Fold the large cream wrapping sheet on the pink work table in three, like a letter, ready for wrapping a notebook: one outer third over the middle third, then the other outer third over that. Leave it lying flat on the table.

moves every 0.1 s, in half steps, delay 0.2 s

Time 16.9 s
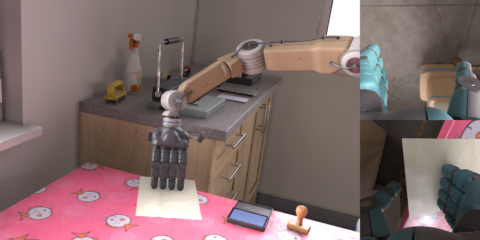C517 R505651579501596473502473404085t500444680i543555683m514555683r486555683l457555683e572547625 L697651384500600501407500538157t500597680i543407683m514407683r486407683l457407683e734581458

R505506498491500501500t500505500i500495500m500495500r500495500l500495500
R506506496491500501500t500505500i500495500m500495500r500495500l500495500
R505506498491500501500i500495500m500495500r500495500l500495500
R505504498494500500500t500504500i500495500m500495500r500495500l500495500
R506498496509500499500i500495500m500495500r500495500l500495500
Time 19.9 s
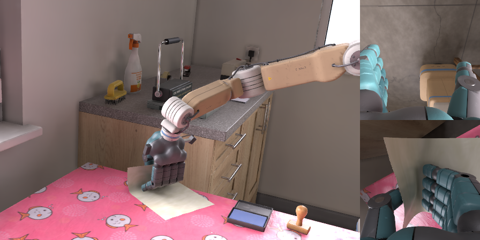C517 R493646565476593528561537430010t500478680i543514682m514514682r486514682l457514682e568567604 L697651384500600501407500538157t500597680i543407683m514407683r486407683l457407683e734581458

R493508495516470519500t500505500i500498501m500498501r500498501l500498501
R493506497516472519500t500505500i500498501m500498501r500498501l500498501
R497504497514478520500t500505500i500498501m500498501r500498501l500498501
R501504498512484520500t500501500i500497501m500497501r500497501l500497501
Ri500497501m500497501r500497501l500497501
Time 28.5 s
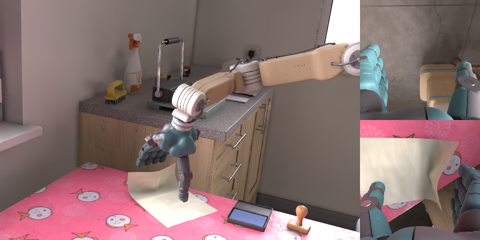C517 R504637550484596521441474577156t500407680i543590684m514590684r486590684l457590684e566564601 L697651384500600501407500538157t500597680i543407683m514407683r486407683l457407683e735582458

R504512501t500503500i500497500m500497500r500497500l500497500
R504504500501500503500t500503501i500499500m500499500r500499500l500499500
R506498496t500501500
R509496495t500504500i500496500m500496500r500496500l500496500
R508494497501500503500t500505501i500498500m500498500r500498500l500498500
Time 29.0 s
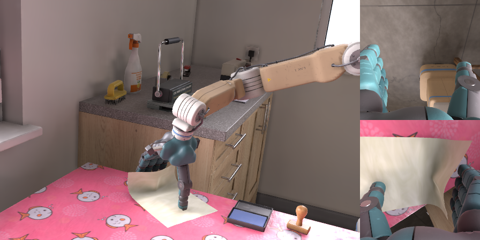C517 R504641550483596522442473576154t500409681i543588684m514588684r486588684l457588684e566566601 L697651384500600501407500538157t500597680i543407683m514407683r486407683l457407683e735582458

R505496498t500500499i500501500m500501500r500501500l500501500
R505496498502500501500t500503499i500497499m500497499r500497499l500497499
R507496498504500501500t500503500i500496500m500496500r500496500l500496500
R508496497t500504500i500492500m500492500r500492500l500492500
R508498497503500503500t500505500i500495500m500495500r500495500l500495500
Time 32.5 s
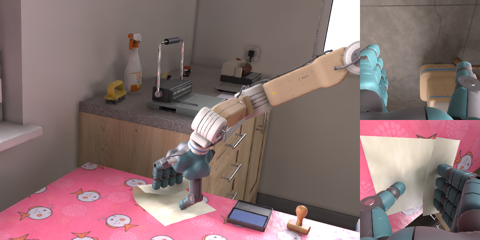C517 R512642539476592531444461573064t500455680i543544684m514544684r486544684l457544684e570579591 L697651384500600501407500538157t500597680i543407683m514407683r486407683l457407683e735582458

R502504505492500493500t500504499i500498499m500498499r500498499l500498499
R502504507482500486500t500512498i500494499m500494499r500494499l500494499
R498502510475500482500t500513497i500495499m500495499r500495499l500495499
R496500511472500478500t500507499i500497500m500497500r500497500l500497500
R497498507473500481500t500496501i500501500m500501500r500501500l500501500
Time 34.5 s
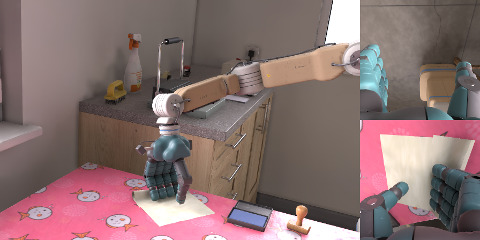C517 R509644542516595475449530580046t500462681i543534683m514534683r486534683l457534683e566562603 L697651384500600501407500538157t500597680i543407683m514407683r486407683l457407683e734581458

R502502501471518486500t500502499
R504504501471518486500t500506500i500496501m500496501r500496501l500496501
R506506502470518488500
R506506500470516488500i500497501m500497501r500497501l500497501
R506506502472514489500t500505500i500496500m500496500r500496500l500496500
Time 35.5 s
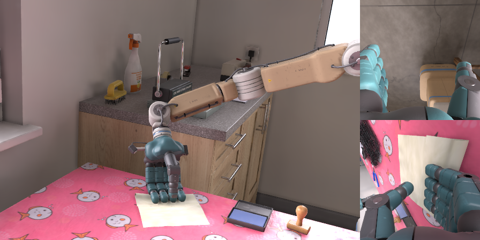C517 R507644541521570432478571567022t500473680i543520683m514520683r486520683l457520683e569568606 L697651384500600501407500538157t500597680i543407683m514407683r486407683l457407683e734581458

R507504503t500505500
R507504503t500505500i500495500m500495500r500495500l500495500
R507504503t500505500i500495500m500495500r500495500l500495500
Rt500505500i500496500m500496500r500496500l500496500
Rt500505500i500496500m500496500r500496500l500496500
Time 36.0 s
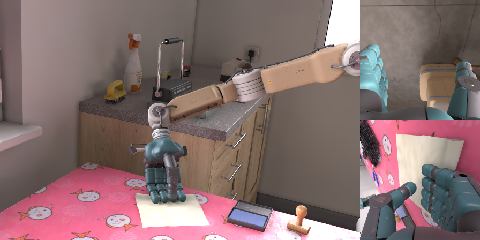C517 R507646542521570432479572566009t500479680i543513683m514513683r486513683l457513683e569569605 L697651384500600501407500538157t500597680i543407683m514407683r486407683l457407683e735581458

Rt500505500i500496500m500496500r500496500l500496500
Rt500505500i500496500m500496500r500496500l500496500
Rt500505500i500496500m500496500r500496500l500496500
Rt500505500
R504488501502500501500t500498499i500507500m500507500r500507500l500507500
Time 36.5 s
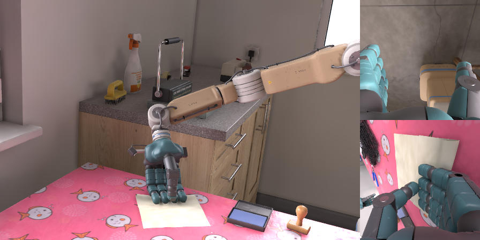C517 R507647542522570432479572566000t500486680i543506683m514506683r486506683l457506683e569569604 L697651384500600501407500538157t500597680i543407683m514407683r486407683l457407683e735581458

R505468498511500504500t500496499i500510500l500510500
R507448494523500507500t500499499i500505500m500505500r500505500l500505500
R507440492527500508500t500495500i500506500m500506500r500506500l500506500
R507442492526500510500
R507442492526500510500t500494500i500506500m500506500r500506500l500506500
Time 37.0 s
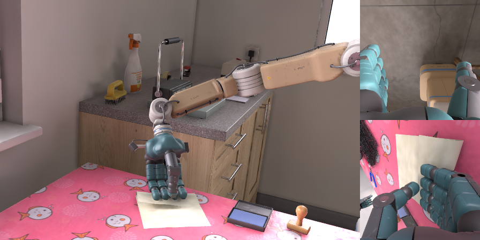C517 R508642542520576438477565572001t500485680i543512683m514512683r486512683l457512683e568562610 L697651384500600501407500538157t500597680i543407683m514407683r486407683l457407683e735581458

R507448494523500507500
R503468497t500497500
R504488501502500501500
hold
hold
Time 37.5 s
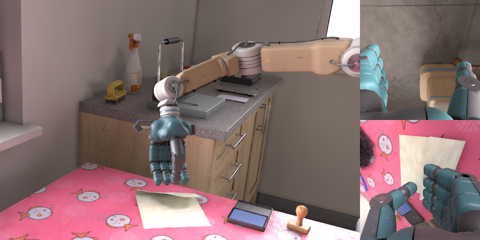C517 R508630540514588456474547584013t500479680i543518683m514518683r486518683l457518683e566546614 L697651384500600501407500538157t500597680i543407683m514407683r486407683l457407683e735581458

R489498506492508499500t500501500i500499500m500499500r500499500l500499500
R470500510484516496500t500502500
R463502511481518495500t500507497i500497499m500497499r500497499l500497499
R466504510482518497500t500504500i500496500m500496500r500496500l500496500
R468504509482520497500t500504500i500496500m500496500r500496500l500496500
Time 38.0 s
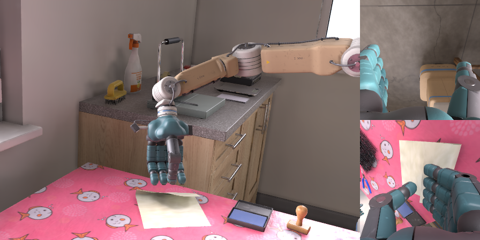C517 R503630541512584448481554582012t500480680i543518683m514518683r486518683l457518683e566551613 L697651384500600501407500538157t500597680i543407683m514407683r486407683l457407683e735582458

R471504508484518498500t500502501i500496500m500496500r500496500l500496500
R483514506487512499500t500503501i500496500m500496500r500496500l500496500
R497524503491504501500t500504500i500496500m500496500r500496500l500496500
R503528503491502501500t500504500i500496500m500496500r500496500l500496500
R503528503493500502500t500502500i500499500m500499500r500499500l500499500
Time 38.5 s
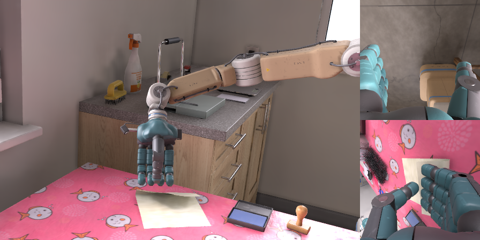C517 R495633542507576436493565576002t500484680i543512683m514512683r486512683l457512683e567557610 L697651384500600501407500538157t500597680i543407683m514407683r486407683l457407683e735582458

R505528504494500500500t500505498i500499499m500499499r500499499l500499499
R506528502494500500500t500512494i500495498m500495498r500495498l500495498
R503530503494502500500t500519491i500492497m500492497r500492497l500492497
R506526502496500500500t500518491
R506514502497500501500t500516492
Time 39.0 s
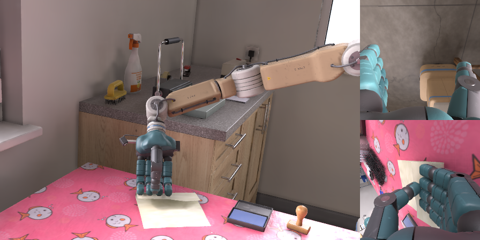C517 R495642543507571430494570571000t500490679i543509682m514509682r486509682l457509682e568566605 L697651384500600501407500538157t500597680i543407683m514407683r486407683l457407683e735582458

R506502502
hold
Rm500494497r500494497
hold
R504490500502500501500
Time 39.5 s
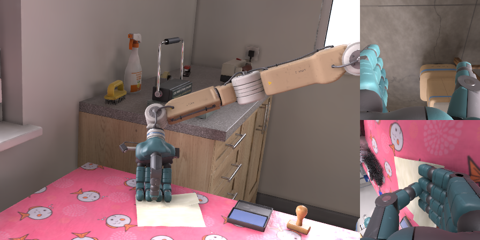C517 R495647543507569428494572569000t500493678i543507682m514507682r486507682l457507682e568570601 L697651384500600501407500538157t500597680i543407683m514407683r486407683l457407683e735582458

R503470497510500502500t500509496i500497499m500497499r500497499l500497499
R505450493521500502500t500499500i500502500m500502500r500502500l500502500
R507440494527500502500t500489502i500509501m500509501r500509501l500509501
R507440492528500505500t500492502i500505501m500505501r500505501l500505501
R506442491526500504500t500488502i500508501m500508501r500508501l500508501
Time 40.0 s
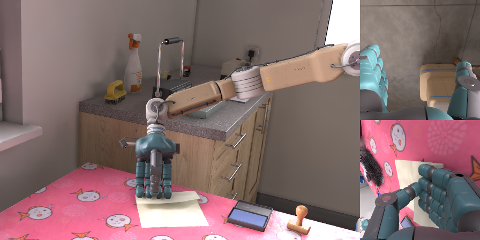C517 R495641542506577436493564576000t500491678i543509682m514509682r486509682l457509682e567561608 L697651384500600501407500538157t500597680i543407683m514407683r486407683l457407683e735581458

R505448493525500503500
R503464497514500501500t500494501
hold
hold
R504496501500500500500
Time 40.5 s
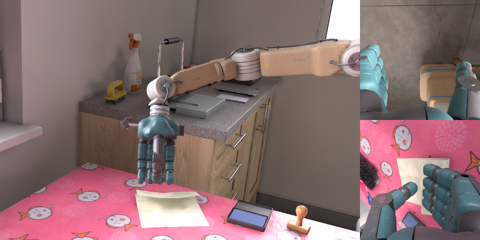C517 R496630540504588453492547588012t500480680i543517683m514517683r486517683l457517683e565551610 L697651384500600501407500538157t500597680i543407683m514407683r486407683l457407683e735581458

hold
hold
R542502512487494499500t500502500i500498500m500498500r500498500l500498500
R581508523477488498500t500503499
R600510535474486496500t500504500i500496500m500496500r500496500l500496500
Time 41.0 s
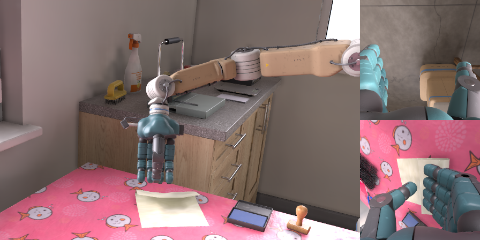C517 R495630540504588453492547588013t500479680i543518684m514518684r486518684l457518684e565551609 L697651384500600501407500538157t500597680i543407683m514407683r486407683l457407683e735582458

R596506533472486495500t500505500i500495500m500495500r500495500l500495500
R564514523478492496500i500495500m500495500r500495500l500495500
R524522509488496497500t500504500i500495500m500495500r500495500l500495500
R507528503492498499500t500505500i500495500m500495500r500495500l500495500
R503528503492500499500i500496500m500496500r500496500l500496500
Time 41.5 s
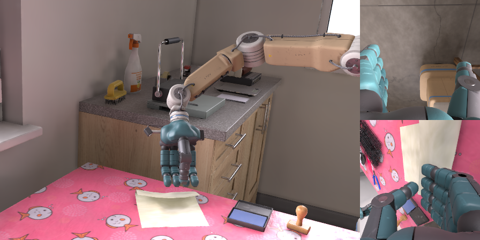C517 R517635546512576436486565575002t500484680i543512684m514512684r486512684l457512684e571544625 L697651384500600501407500538157t500597680i543407683m514407683r486407683l457407683e735581458

R505530504492500499500t500502500i500499500m500499500r500499500l500499500
R505528504494500500500t500509496i500496498m500496498r500496498l500496498
R505528504494500498500t500517492i500492497m500492497r500492497l500492497
R503528503494500498500t500520490i500491496m500491496r500491496l500491496
R504518501
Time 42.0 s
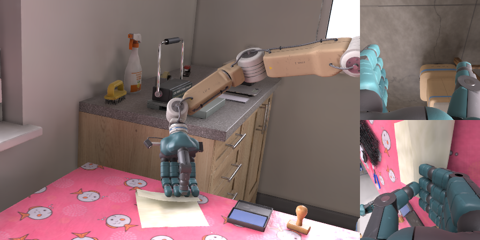C517 R517643546513571431486570570000t500488680i543508683m514508683r486508683l457508683e573555625 L697651384500600501407500538157t500597680i543407683m514407683r486407683l457407683e735581458

hold
hold
hold
hold
R501494503
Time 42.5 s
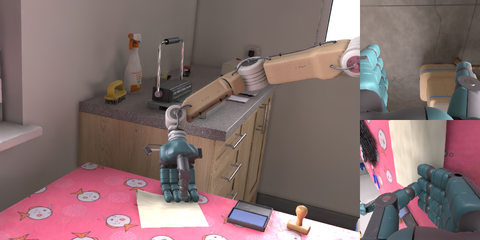C517 R517647546514569429487572568000t500491678i543505682m514505682r486505682l457505682e574561623 L697651384500600501407500538157t500597680i543407683m514407683r486407683l457407683e735581458

R503476499509500504500t500512494i500496498m500496498r500496498l500496498
R502454494521500506500t500503499i500501500m500501500r500501500l500501500
R506438491528500506500t500491502i500510501m500508501r500508501l500510501
R507438494528500505500t500494502i500505501m500505501r500505501l500505501
R505442493526500504500t500490502i500508501m500508501r500508501l500508501
R505446493524500505500t500491501i500507500m500507500r500507500l500507500
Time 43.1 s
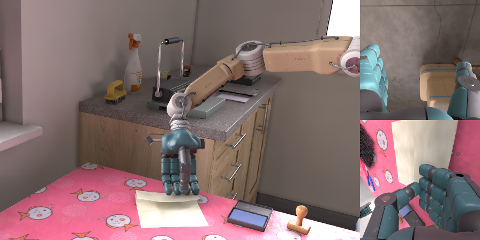C517 R517639545511580441484560579000t500489679i543510683m514510683r486510683l457510683e571548624 L697651384500600501407500538157t500597680i543407683m514407683r486407683l457407683e734581458

R506462496516500504500
hold
hold
hold
hold
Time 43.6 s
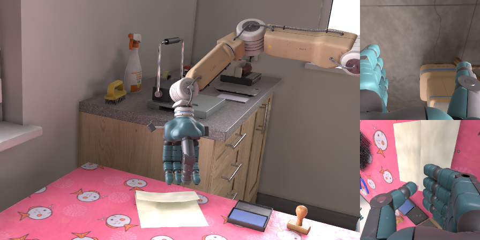C517 R517631543509588454483547587013t500479681i543518683m514518683r486518683l457518683e567529619 L697651384500600501407500538157t500597680i543407683m514407683r486407683l457407683e735581458

hold
hold
hold
R463496502490506498500t500501500
R421500499477514498500t500504499i500499500m500499500r500499500l500499500
R408508498472516495500t500503500i500498500m500498500r500498500l500498500
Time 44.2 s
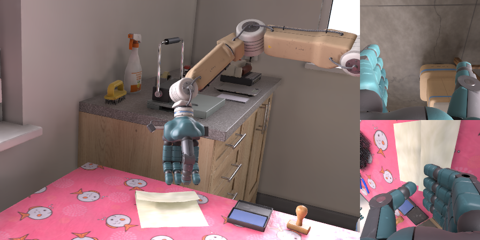C517 R516631543509588453484548586014t500479681i543518683m514518683r486518683l457518683e567530619 L697651384500600501407500538157t500597680i543407683m514407683r486407683l457407683e735581458

R415510497473516498500t500505500i500496500m500496500r500496500l500496500
R452518496481510499500t500505500i500496500m500496500r500496500l500496500
R488526497487506499500t500505500i500496500m500496500r500496500l500496500
R504530501491502501500t500505500i500496500m500496500r500496500l500496500
R504530506493502502500t500505500i500496500m500496500r500496500l500496500
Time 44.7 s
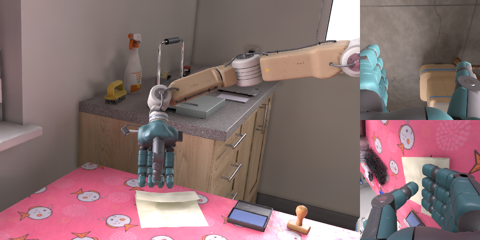C517 R496636542505575434495566575004t500484680i543514683m514514683r486514683l457514683e567558611 L697651384500600501407500538157t500597680i543407683m514407683r486407683l457407683e735582458

R504530506495502502500t500504500i500496500m500496500r500496500l500496500
R504528501493500502500t500501500i500499500m500499500r500499500l500499500
R504528501494500500500t500508496i500497499m500497499r500497499l500497499
R504528501494500500500t500516492i500494497m500494497r500494497l500494497
R506514502t500521489i500491496m500491496r500491496l500491496
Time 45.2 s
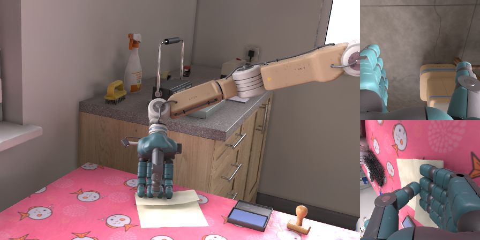C517 R496644542505571429495571570000t500488680i543510683m514510683r486510683l457510683e569566608 L697651384500600501407500538157t500597680i543407683m514407683r486407683l457407683e735582458

R506502502t500518491i500493497m500493497r500493497l500493497
hold
hold
hold
R504494501502500501500t500516492
R504474500513500501500t500510495i500497499m500497499r500497499l500497499
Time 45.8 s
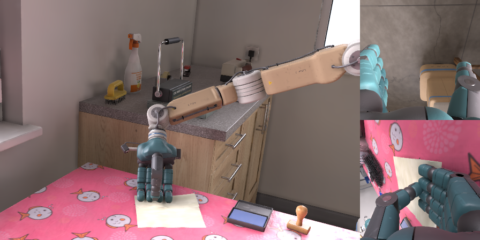C517 R496647542505569428495572569000t500493678i543507682m514507682r486507682l457507682e569570603 L697651384500600501407500538157t500597680i543407683m514407683r486407683l457407683e735581458

R504452495523500502500t500500499i500502500m500502500r500502500l500502500
R506438491526500504500t500488502i500508501m500508501r500508501l500508501
R507440492527500502500t500492502i500504501m500504501r500504501l500504501
R506442491527500502500t500488502i500508501m500508501r500508501l500508501
R503446493525500501500
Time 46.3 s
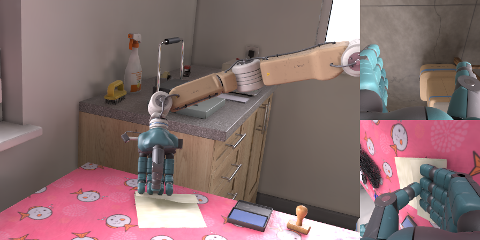C517 R496639541504580440494560580000t500489679i543512683m514512683r486512683l457512683e568561610 L697650384500600501407500538157t500597680i543407683m514407683r486407683l457407683e735581458

R503466497516500502500
hold
hold
R505494504498500499500
R506494502
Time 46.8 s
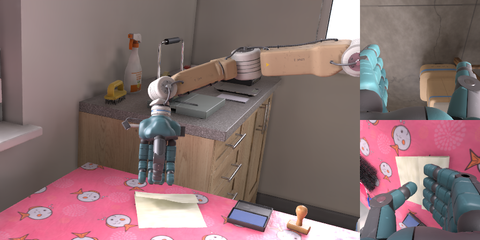C517 R496631540503588453494547588013t500479680i543518683m514518683r486518683l457518683e565551610 L697651384500600501407500538157t500597680i543407683m514407683r486407683l457407683e735582458

hold
hold
R505494498t500497500i500503500m500503500r500503500l500503500
R507492492502500501500
R513492484506498500500t500494500i500505500m500505500r500505500l500505500
R518494475508496501500t500497500i500502500m500502500r500502500l500502500
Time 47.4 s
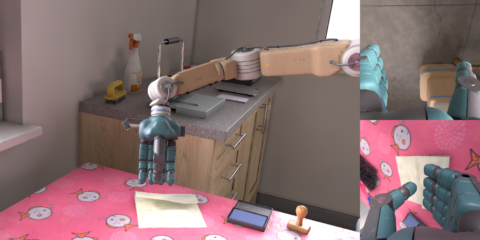C517 R496631540503588453494547588014t500479680i543519683m514519683r486519683l457519683e565551610 L697651384500600501407500538157t500597680i543407683m514407683r486407683l457407683e735582458

R521496468508496501500t500493500i500506500m500506500r500506500l500506500
R525496465510496502500t500497500i500502500m500502500r500502500l500502500
R525496465510496502500t500493500i500507500m500507500r500507500l500507500
R525496465510496502500t500497500i500502500m500502500r500502500l500502500
R525498465510496502500t500493500i500507500m500507500r500507500l500507500
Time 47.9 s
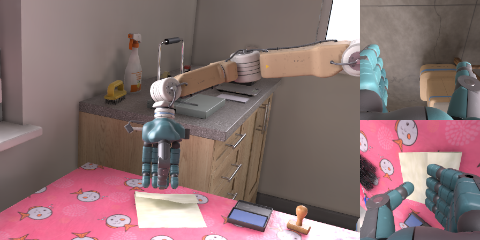C517 R501631531504592461491539591027t500472680i543525684m514525684r486525684l457525684e564554606 L697651384500600501407500538157t500597680i543407683m514407683r486407683l457407683e735582458

R524496462510496502500t500497500i500502500m500502500r500502500l500502500
R524498462510496502500t500493500i500507500m500507500r500507500l500507500
R523498464510496502500t500498500i500501500m500501500r500501500l500501500
R523498468510496502500t500493500i500506500m500506500r500506500l500506500
R519496473508498501500t500498500i500501500m500501500r500501500l500501500
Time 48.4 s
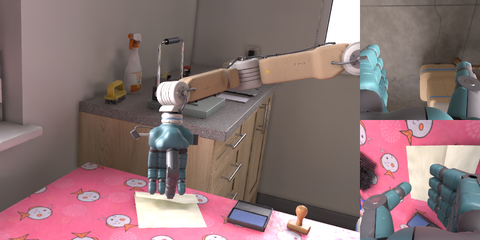C517 R506632521504595470487530595041t500466681i543532684m514532684r486532684l457532684e563560598 L697651384500600501407500538157t500597680i543407683m514407683r486407683l457407683e735582458

R515494482504498500500t500493500i500507500m500507500r500507500l500507500
R511492489502498501500t500489500i500511500m500511500r500511500l500511500
Rt500484500i500516500m500516500r500516500l500516500
R504494501t500483500i500516500m500516500r500516500l500516500
hold
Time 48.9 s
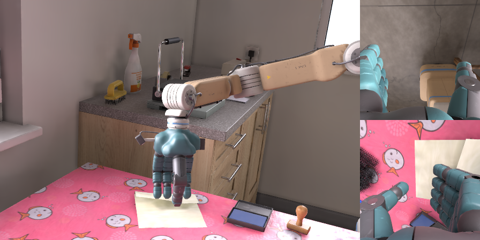C517 R510631515504597476485525596054t500460681i543539684m514539684r486539684l457539684e563564593 L697651384500600501407500538157t500597680i543407683m514407683r486407683l457407683e735582458

hold
hold
hold
hold
R501496503
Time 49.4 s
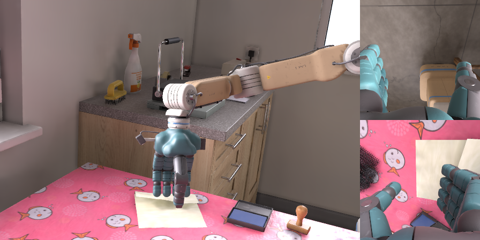C517 R510631515504597476484525596086t500443681i543555684m514555684r486555684l457555684e563564593 L697651384500600501407500538157t500597680i543407683m514407683r486407683l457407683e735582458

hold
Rt500499500
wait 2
R503514503
R503532503
R503542503500502500500
R503538503
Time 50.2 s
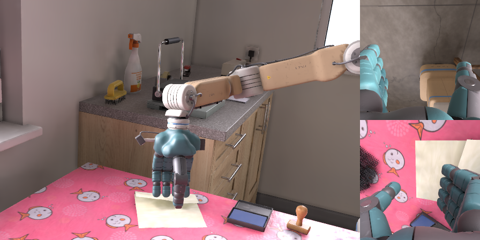C517 R510633515504597476484524596086t500443681i543555684m514555684r486555684l457555684e564564593 L697651384500600501407500538157t500597680i543407683m514407683r486407683l457407683e735582458

R504530501
R504520501
R504514501
R503512503
R505512504500496500500
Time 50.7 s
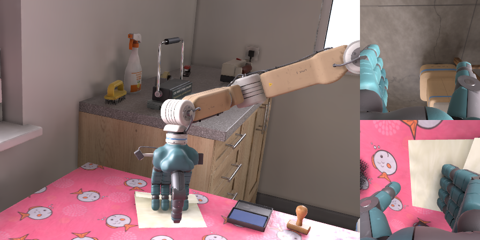C517 R510643515504597476485524596086t500443681i543555684m514555684r486555684l457555684e566571590 L697651384500600501407500538157t500597680i543407683m514407683r486407683l457407683e735582458

R506512507498492499500
R511510515497484501500m500501500r500501500l500501500
R515510521496476500500i500501500
R519510529496468499500
R521510534496464499500r500503500l500503500
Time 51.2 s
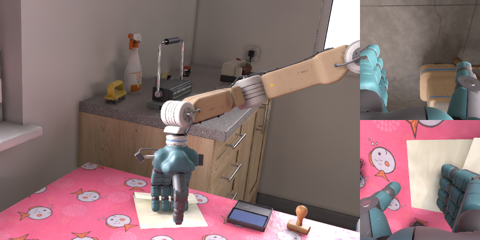C517 R510644516505597478479523595085t500443681i543553684m514553684r486553684l457553684e566571589 L697651384500600501407500538157t500597680i543407683m514407683r486407683l457407683e734581458

R523508535496464500500m500503500
R524508537496464499500i500503500r500504500l500504500
R522510537496464499500r500505500l500505500
R520508536496464499500
R521508538498462499500r500505500l500505500
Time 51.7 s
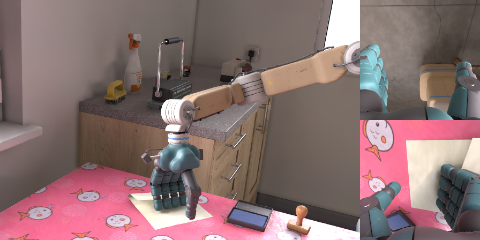C517 R515644523513597481447523582084t500443681i543553683m514553683r486553683l457553683e566569595 L697651384500600501407500538157t500597680i543407683m514407683r486407683l457407683e734582458

R521508540496464499500i500502500m500503500r500505500l500505500
R519508540497464497500
R518508541497464497500m500503501r500505501l500505501
R518508541497464497500m500503501
R518508541497464497500r500505501l500505501
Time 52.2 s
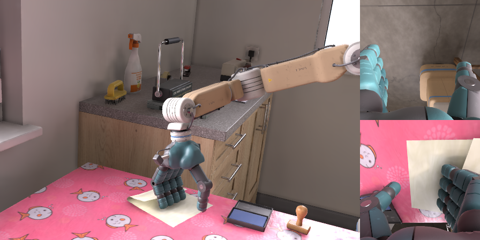C517 R520644532518597487422522559085t500443681i543554683m514554683r486554683l457554683e566566600 L697651384500600501407500538157t500597680i543407683m514407683r486407683l457407683e734582458

R516510543497464497500
R515510544498464495500
R513510544498464495500
R513510544498464495500
R514510546499464497500
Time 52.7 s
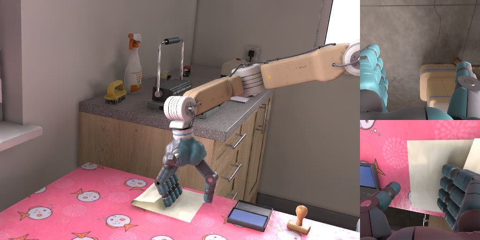C517 R522644541521598493408522532086t500443681i543555683m514555683r486555683l457555683e566564604 L697651384500600501407500538157t500597680i543407683m514407683r486407683l457407683e734581458

R514512546498464499500
R514512546500464500500i500499500
R511512547500466500500
R510512547500466500500i500499500
R509512549500464500500
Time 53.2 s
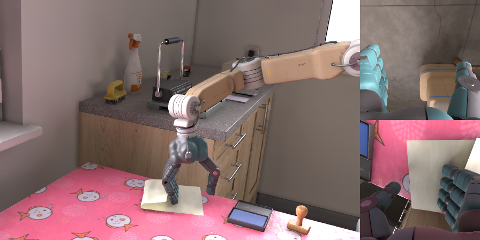C517 R524644551518598501402518498087t500443681i543556684m514556684r486556684l457556684e567559610 L697651384500600501407500538157t500597680i543407683m514407683r486407683l457407683e734581458

R509512549500466500500i500498500m500500501r500502501l500502501
R506512550500466500500
R504512551500464500500i500497500m500499500r500501500l500501500
R504512549500466500500m500498500
R504512545500470500500i500496500r500499500l500499500
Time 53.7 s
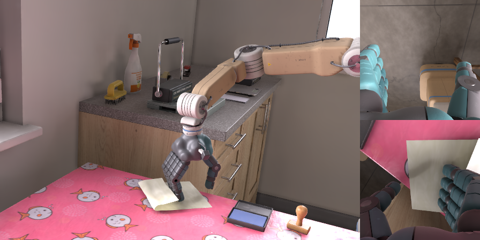C517 R525645561509600504408510461088t500443681i543557684m514557684r486557684l457557684e568547619 L697651384500600501407500538157t500597680i543407683m514407683r486407683l457407683e734581458

R504510540501476498500i500495500m500497500
R504510534501482498500
R505510526501490498500m500497500r500499500l500499500
R507508520503496497500i500495499m500497500r500499500l500499500
hold
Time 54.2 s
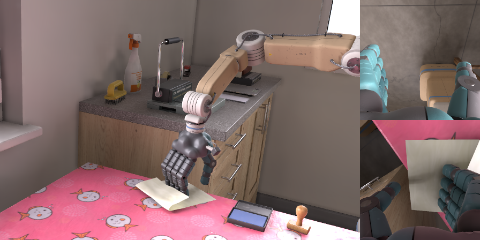C517 R524647569502600501420503440088t500443681i543556683m514556683r486556683l457556683e569537622 L697651384500600501407500538157t500597680i543407683m514407683r486407683l457407683e734581458

R506506513505502493500i500494500m500496501r500498501l500498501
Rm500496501r500498501l500498501
R508506514
R508510518500502500500i500496500m500497500r500498500l500498500
R510516523491502512500
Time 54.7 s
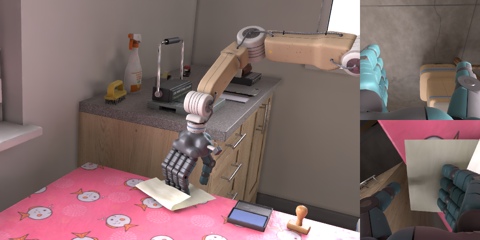C517 R524647569501600501421501438086t500443681i543555684m514555684r486555684l457555684e569536622 L697651384500600501407500538157t500597680i543407683m514407683r486407683l457407683e734581458

R513522527486504520500t500501500i500499500m500499500r500499500l500499500
R513522527484504524500t500504500i500498500m500498500r500498500l500498500
R510518523486502518500t500500499i500499500m500499500r500499500l500499500
R507512516492502510500t500506499i500496500m500496500r500496500l500496500
R503506508498502506500t500512499i500493500m500493500r500493500l500493500
